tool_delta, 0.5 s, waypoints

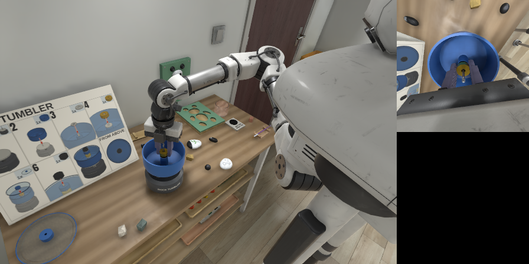R -75 525 528, 0 100 0, 98 0 -22, 28. Base. Camera 671, 5 63 77, 100 -8 0

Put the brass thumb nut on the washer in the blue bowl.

R500501504500500554519 B500500500
